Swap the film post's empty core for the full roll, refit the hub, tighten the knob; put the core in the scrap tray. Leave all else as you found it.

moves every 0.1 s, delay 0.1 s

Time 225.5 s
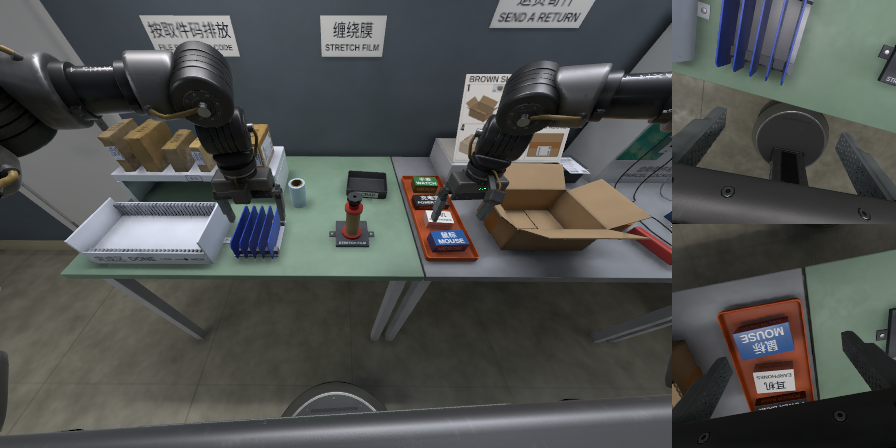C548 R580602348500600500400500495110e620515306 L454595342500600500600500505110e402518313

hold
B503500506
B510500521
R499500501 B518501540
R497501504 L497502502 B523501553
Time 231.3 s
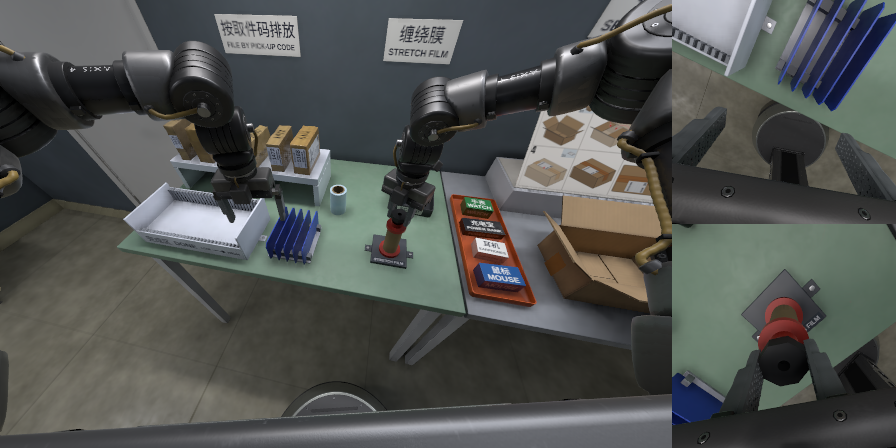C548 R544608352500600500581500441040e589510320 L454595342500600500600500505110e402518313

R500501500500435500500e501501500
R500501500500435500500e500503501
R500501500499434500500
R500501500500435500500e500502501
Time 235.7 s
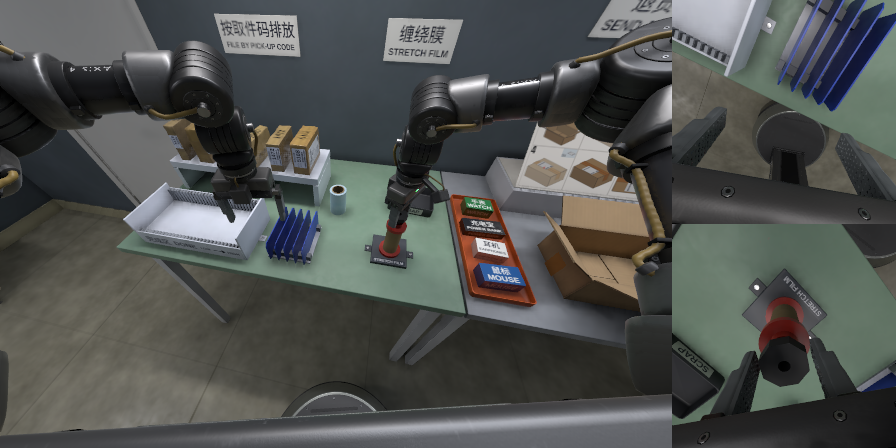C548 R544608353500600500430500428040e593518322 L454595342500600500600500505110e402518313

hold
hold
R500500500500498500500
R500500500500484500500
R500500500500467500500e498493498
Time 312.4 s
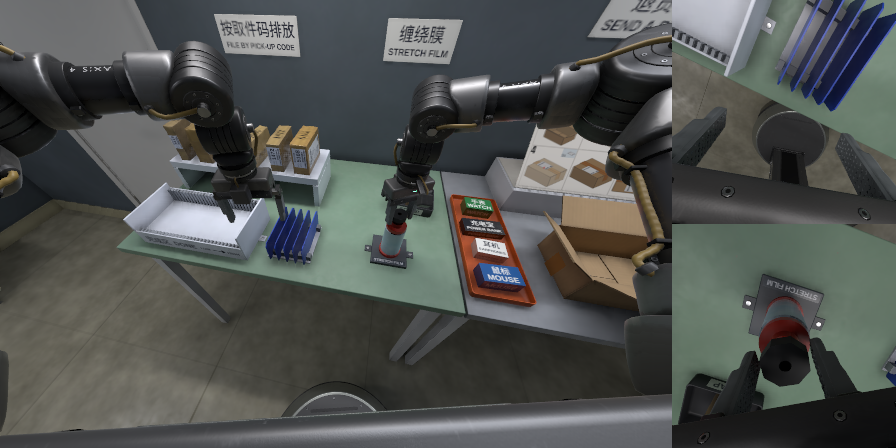C548 R544608353500600500413500451051e593517321 L454596342500600500600500505110e402518313

R500499500500435500500
R500499500500435500500e494489498
R500500500500435500500
R500500500500435500500
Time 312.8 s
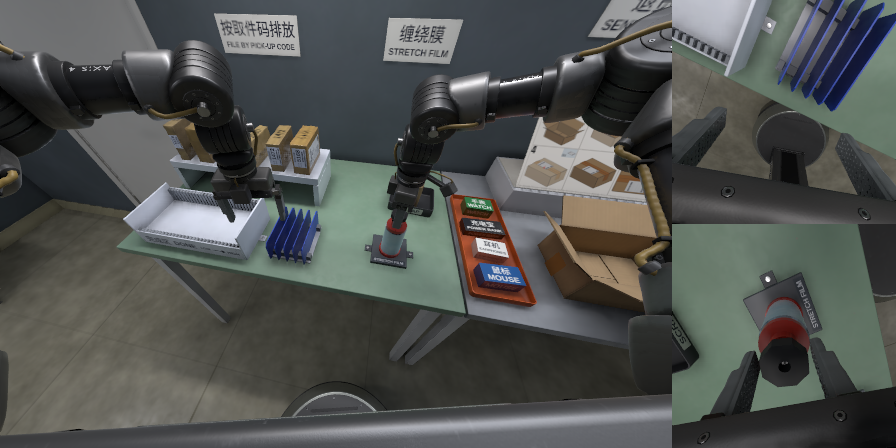C548 R544608353500600500484500401051e591513320 L454595342500600500600500505110e402518313

R500500500500435500500e493487496
R500499500500435500500e496494498
R500499500500436500500
R500500500500436500500e502501500
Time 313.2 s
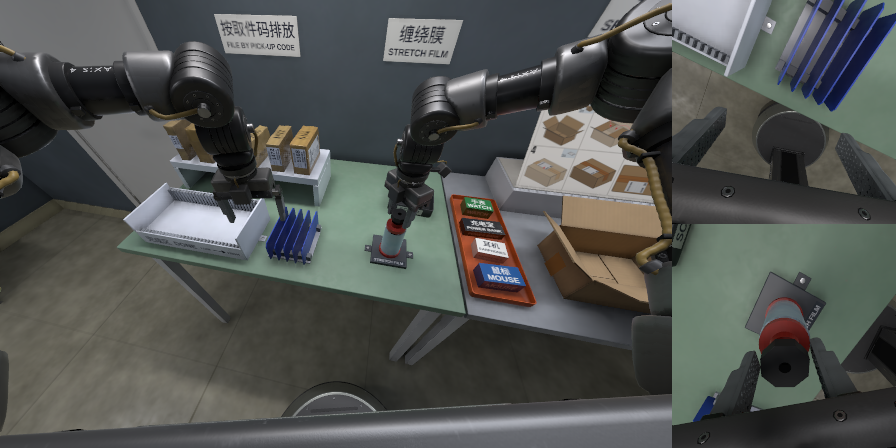C548 R544608353500600500559500419051e589510320 L454596342500600500600500505110e402518313

R500500500500436500500
R500500500500435500500e501500500
R500500500500435500500e502502500
R500500500500435500500
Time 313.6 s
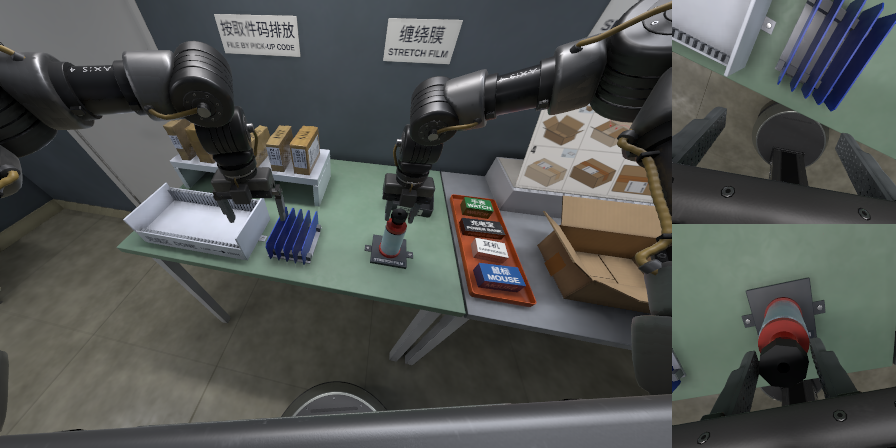C548 R544608353500600500600500506051e589511320 L454596342500600500600500505110e402518313

R500500500500435500500e502501500
R500499500500436500500
R500500500500435500500e503501500
R500500499500435500500
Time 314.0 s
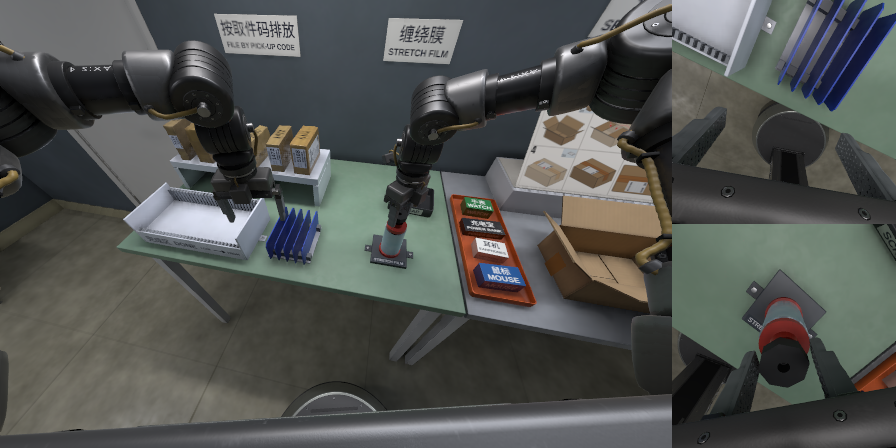C548 R544608353500600500567500575051e589510320 L454595342500600500600500505110e402518313

R500500499500435500500e501501500
R500500500500435500500e501501500
R500500500500435500500
R500500500500436500500
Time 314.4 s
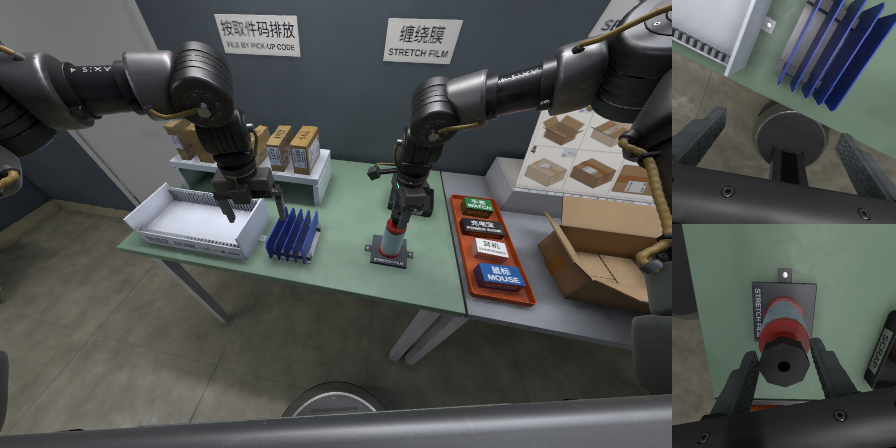C548 R544608352500600500483500599051e589510320 L454595342500600500600500505110e402518313

R500499500500443500500
R500499500499454500478
R500500499499472500500
hold
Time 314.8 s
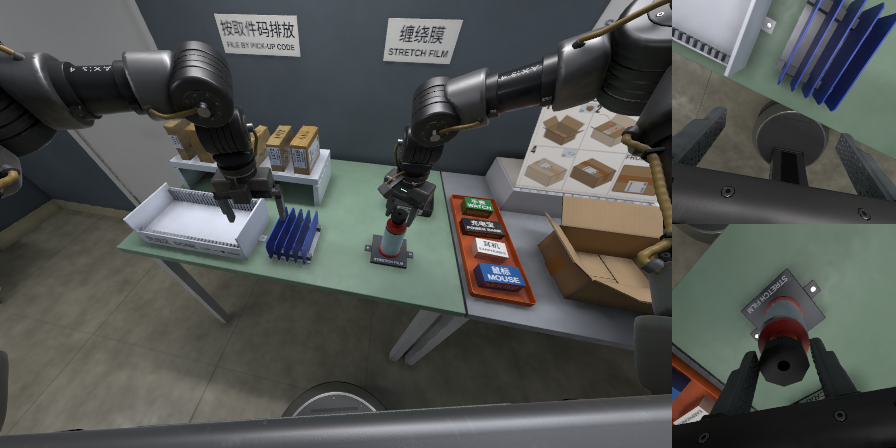C548 R544608353500600500418500558051e588508319 L454595342500600500600500505110e402518313

R500500500
hold
hold
hold
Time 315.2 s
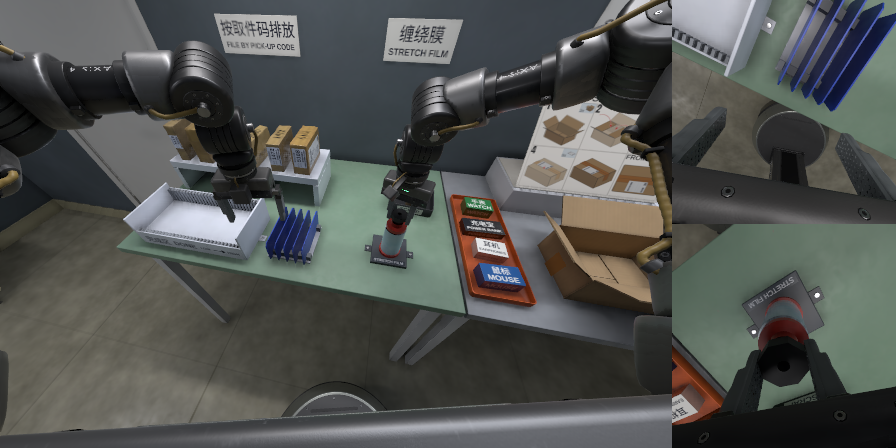C548 R544608353500600500413500549040e587507319 L454595342500600500600500505110e402518313

hold
R500500500500503500500
R500500500500520500500
R500500500500541500500
R500500500500556500500
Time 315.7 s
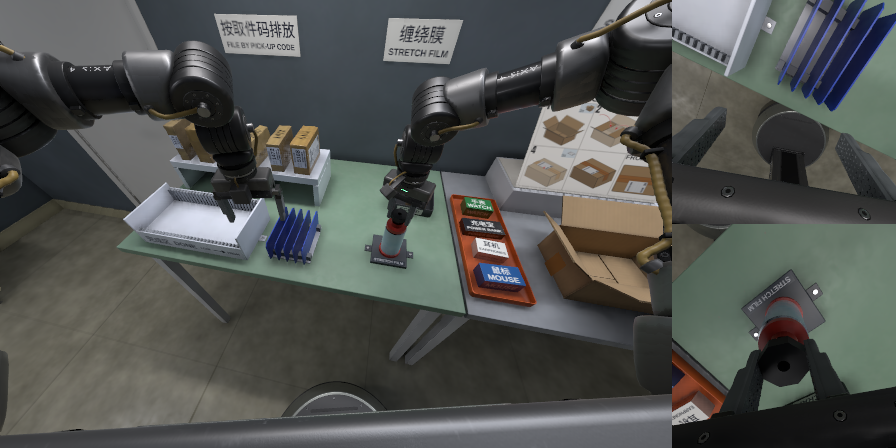C548 R544608353500600500429500570040e588509319 L454595342500600500600500505110e402518313

R500500500500562500500e505509503
R500500500500564500500
R500500500500565500500
R500500500500565499500
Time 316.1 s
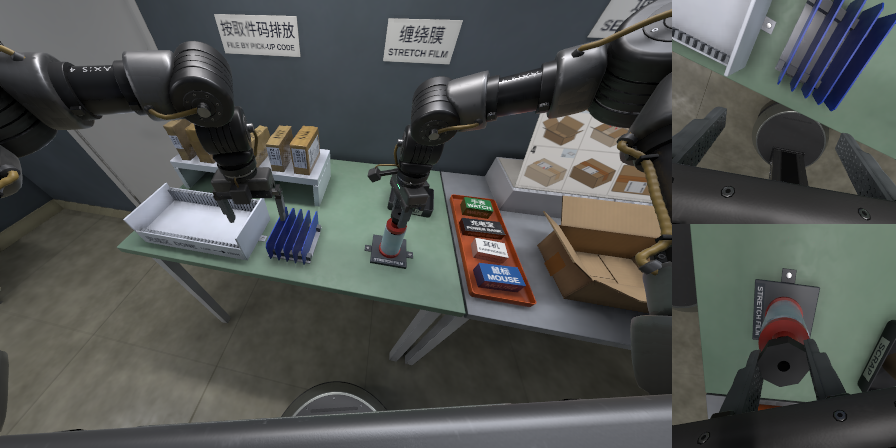C548 R544608352500600500508500600040e591513320 L454596342500600500600500505110e402518313

R500500500500565499500
R500500501500565500500e503508502
R500500501500565500500
R500500501500564500500
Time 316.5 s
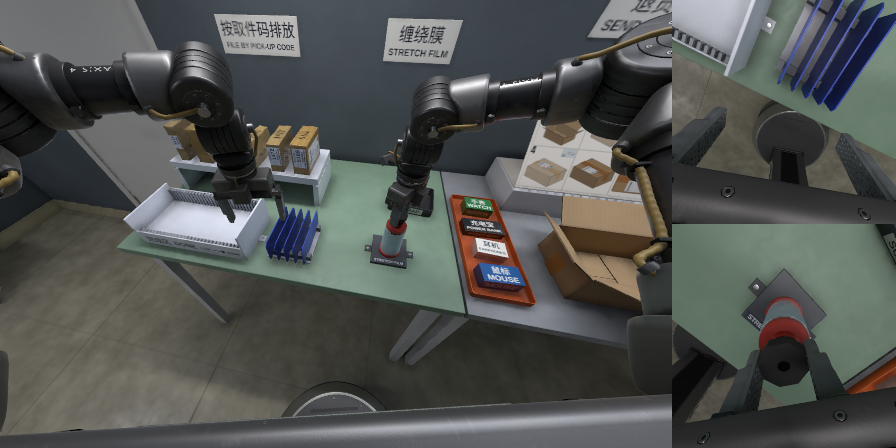C548 R544608352500600500576500565040e592516321 L454595342500600500600500505110e402518313

R500500501500565500500e500502501
R500500501500565500500
R500500501500565500500e499499500
R501500501500565500500e498496499
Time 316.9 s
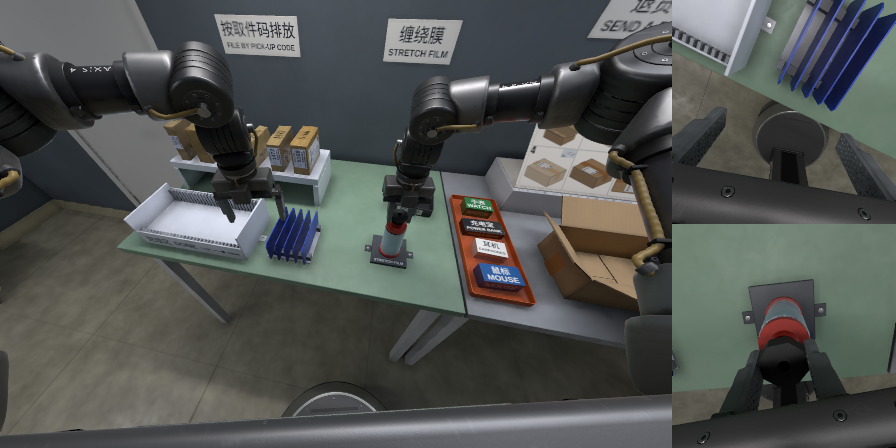C548 R544608352500600500598500481040e593518322 L454596342500600500600500505110e402518313

R501500501500564500500
R501500501500565500500e500501500
R501500501500565500500e499500500
R501500501500565500500
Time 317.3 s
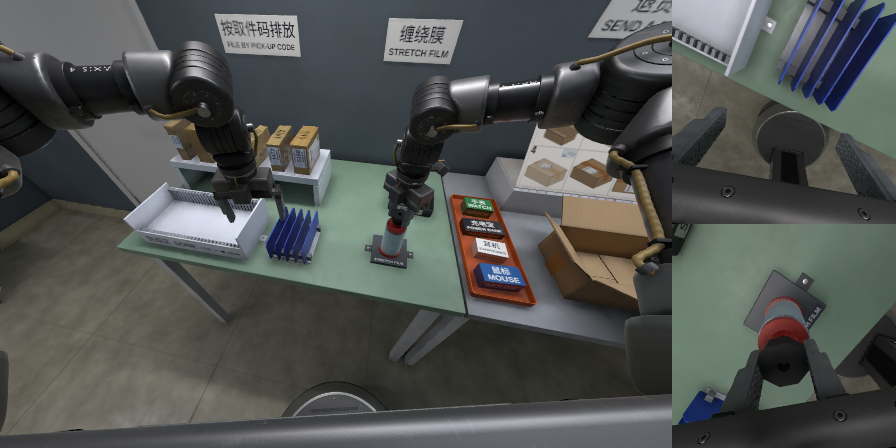C548 R544608352500600500546500411040e593518322 L454595342500600500600500505110e402518313

R501500501500565500500e500498500
R501500500500565500500e500498500
R501500500500565500500e500499500
R501500500500565500500e500499499
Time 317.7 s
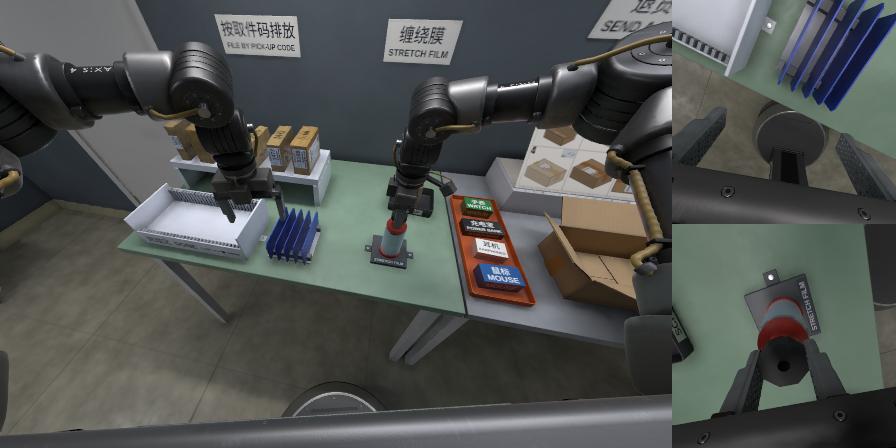C548 R544608352500600500450500414040e593519322 L454596342500600500600500505110e402518313

R501500500500564500500
R501500500500557500500e502504501
R501500500500547500511
R501500500500528500500
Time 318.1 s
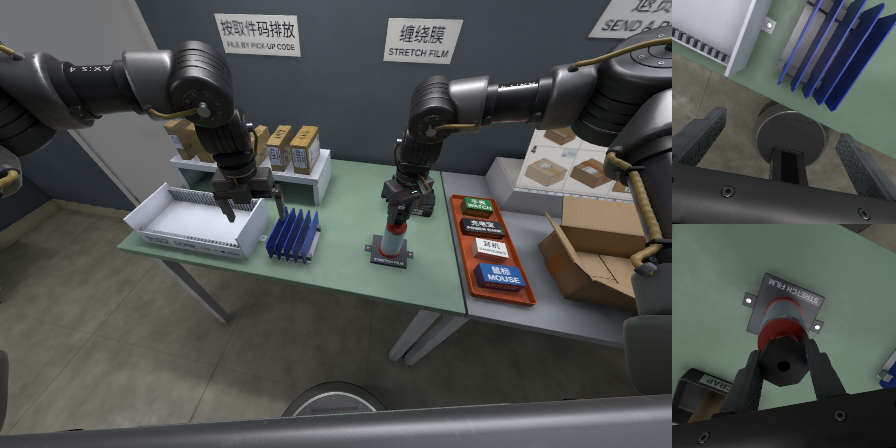C548 R544608353500600500405500468040e593520322 L454596342500600500600500505110e402518313

R501500500500511500500
hold
hold
hold
R499499499500484500500
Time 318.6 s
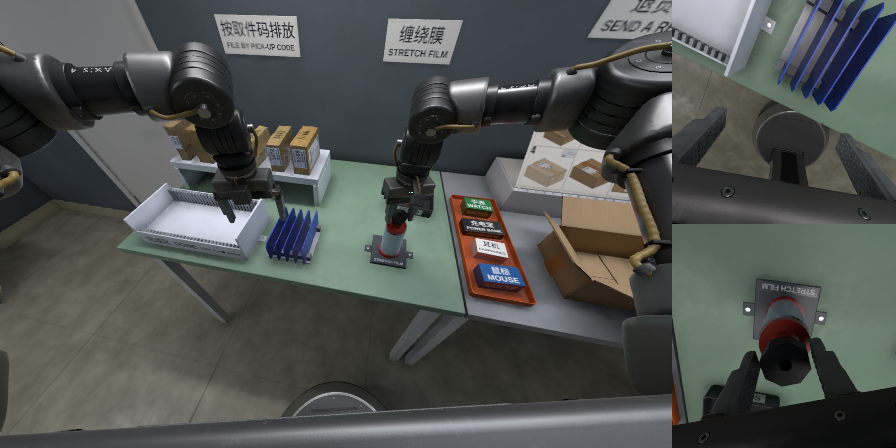C548 R544608353500600500401500485051e593521322 L454596342500600500600500505110e402518313

R499499499500467500500
R500500500500452500500e498490497
R500500500500444500500
R500499500500440500500
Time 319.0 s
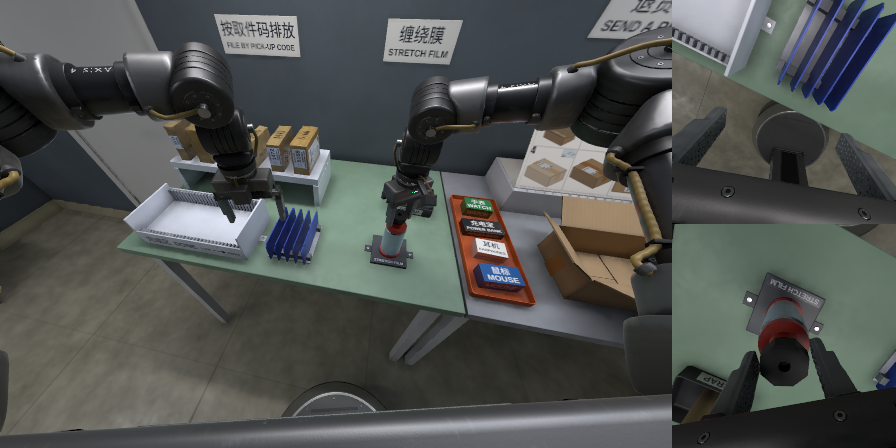C548 R544608353500600500419500441051e592518321 L454596342500600500600500505110e402518313

R500499499500439500500
R500500500500439500500e496489497
R500500500500439500500
R500500500500439500500
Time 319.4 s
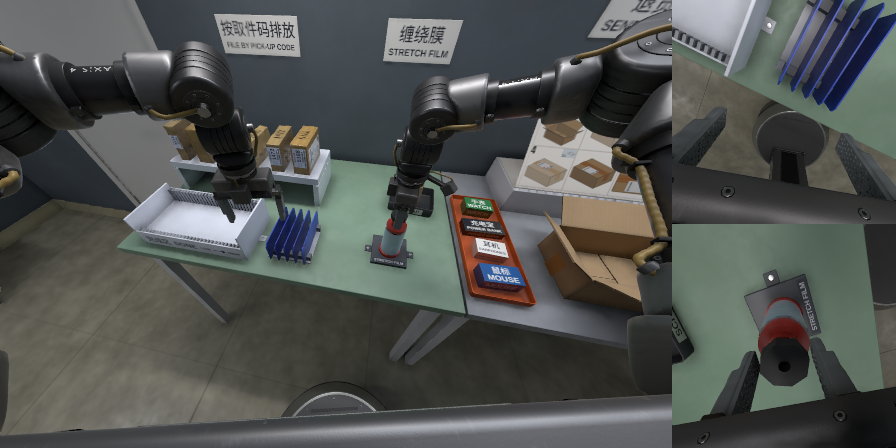C548 R544608353500600500491500400051e591514321 L454596342500600500600500505110e402518313

R500500500500439500500e494489497
R500500500500439500500
R500499500500439500500e499497499
R500500499500439500500
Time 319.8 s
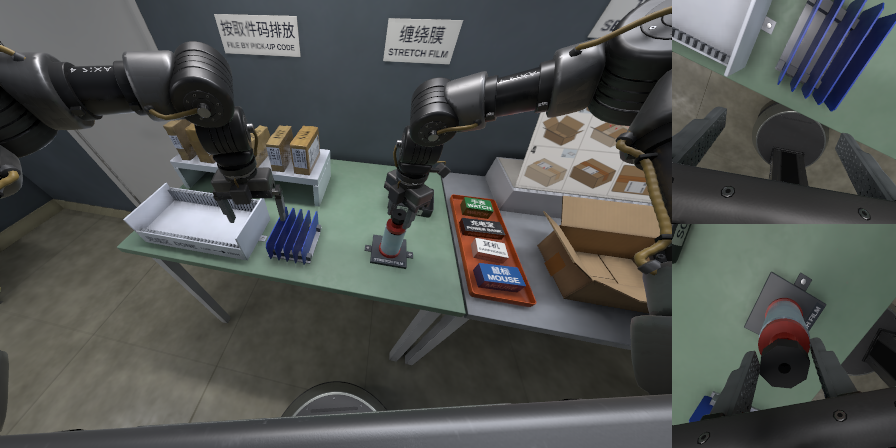C548 R544608353500600500568500427051e589511320 L454596342500600500600500505110e402518313

R500500500500440500500e502502500
R500500500500439500500
R500500500500439500500e501501500
R500499500500439500500
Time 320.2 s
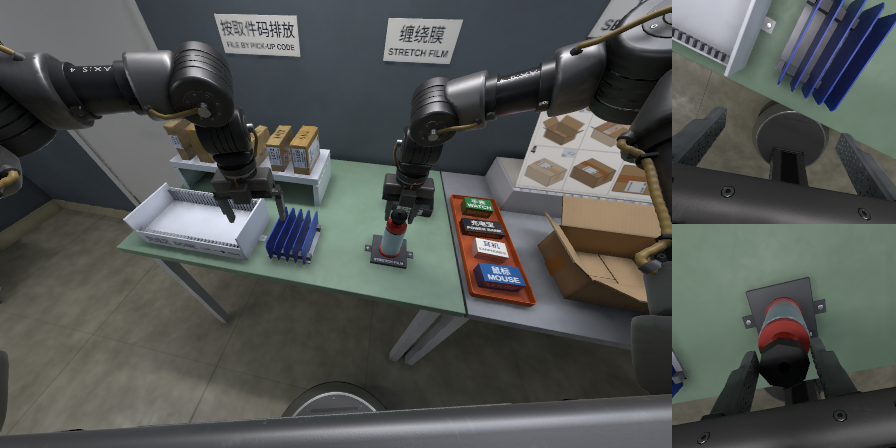C548 R544608353500600500600500502051e589510320 L454595342500600500600500505110e402518313

R500500500500441500500
R500500500500446500500e502502501
R500500500500455500478
R500500500500473500500
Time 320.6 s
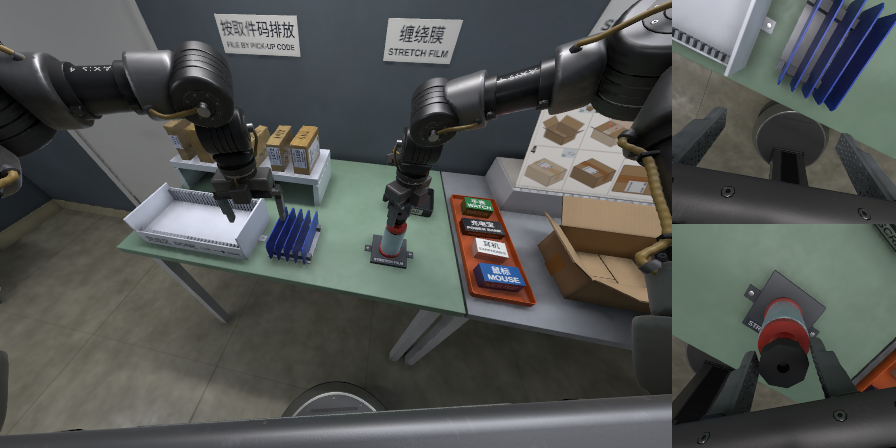C548 R544608353500600500569500572051e589511320 L454596342500600500600500505110e402518313

hold
hold
R501499500500500500500
hold
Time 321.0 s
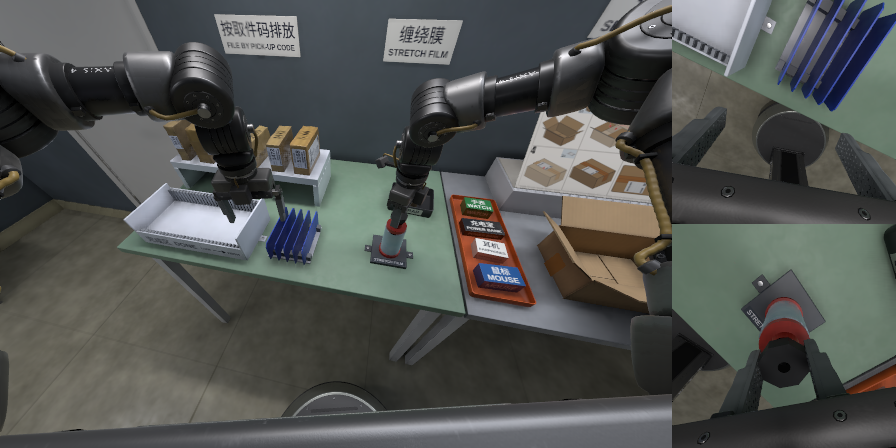C548 R544608352500600500557500582040e589511320 L454596342500600500600500505110e402518313

hold
hold
R501499500500516500500
R501499500500533500500
R501499500500547500500
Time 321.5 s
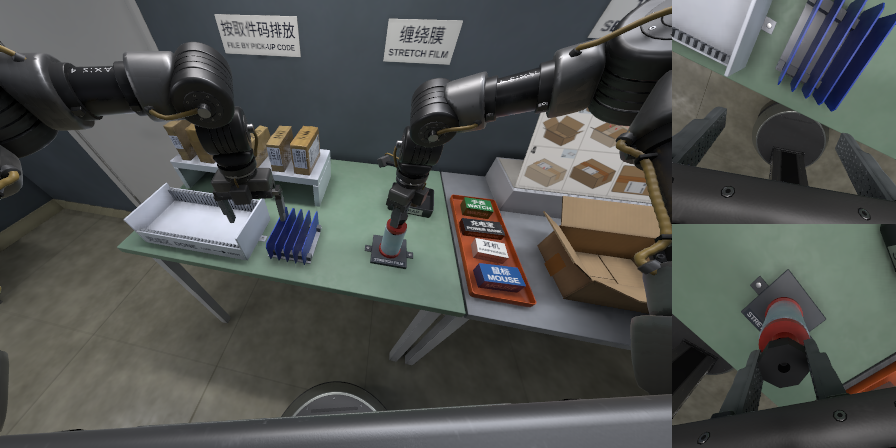C548 R544608352500600500572500569040e590512320 L454596342500600500600500505110e402518313

R501499500500554500500
R501499500500558500500
R501499500500559500500
R500499500500559500500
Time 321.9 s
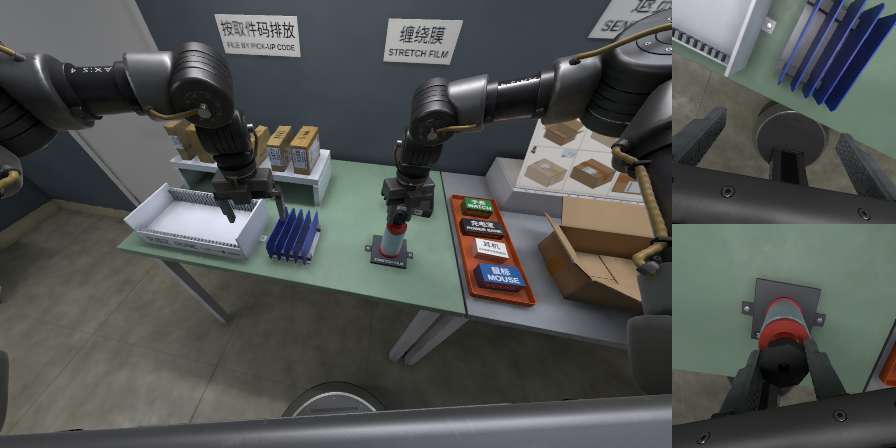C548 R544608352500600500600500499040e592517321 L454596342500600500600500505110e402518313

R500499500500559500500e503509502
R500499500500560500500e501504501
R500499500500559500500e499497499
R500499500500559500500
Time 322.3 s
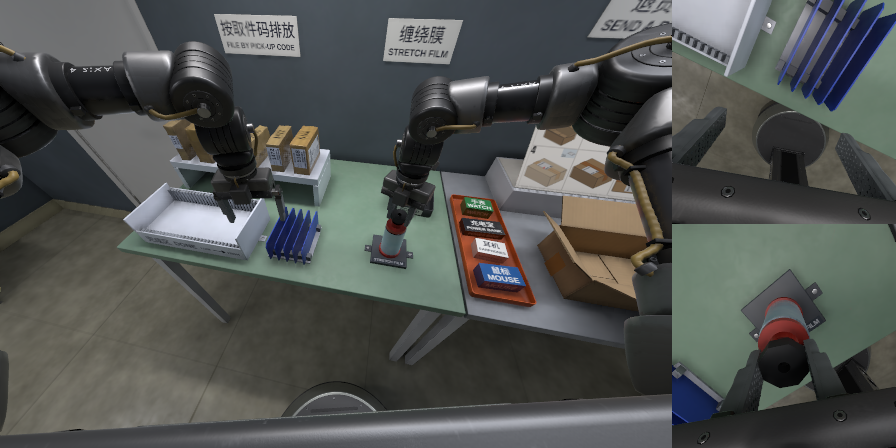C548 R544608352500600500567500426040e593519322 L454596342500600500600500505110e402518313

R500499500500559500500e500501500
R500499500500559500500e499499500
R500499500500558500500e499498500
R500499500500552500500
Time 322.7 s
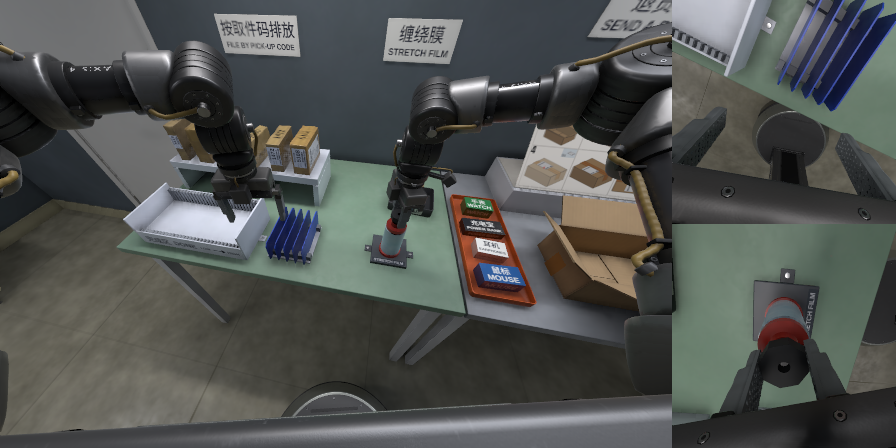C548 R544608352500600500502500400040e593519322 L454595342500600500600500505110e402518313

R500499500500544500500e498496499
R500499500500535500500
R500499500500527500500
R500499500500522500500
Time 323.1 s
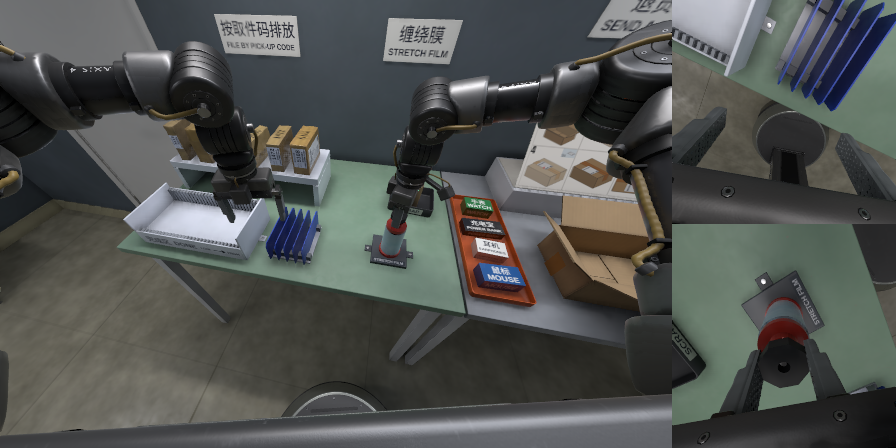C548 R544608352500600500444500417040e593519322 L454595342500600500600500505110e402518313

R500499500500518500500e499499500
R500499500500516500500
R500499501500513500500
R500499501500509500500
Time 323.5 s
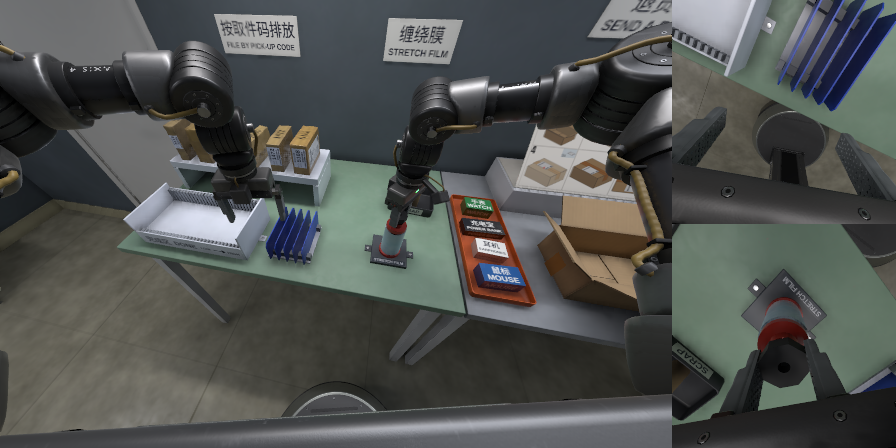C548 R544608352500600500428500430040e593519322 L454595342500600500600500505110e402518313

hold
hold
R501499500500502500518
hold
hold
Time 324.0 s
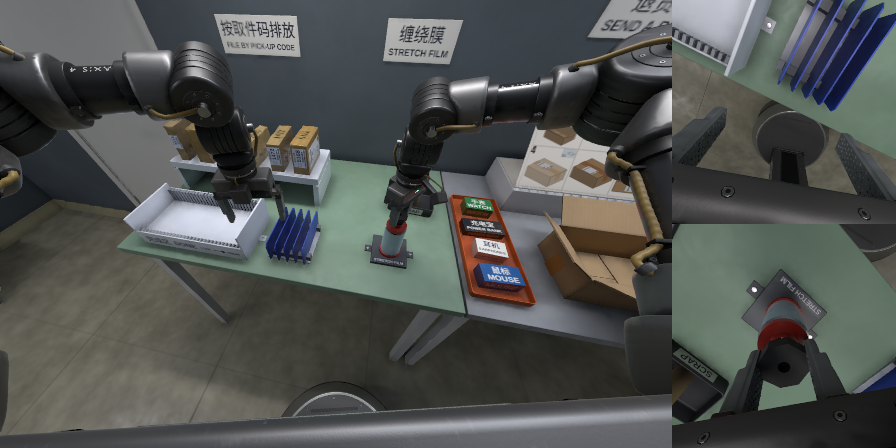C548 R544608352500600500427500432040e593519322 L454595342500600500600500505110e402518313

hold
R500500500
hold
R499499500500500500540
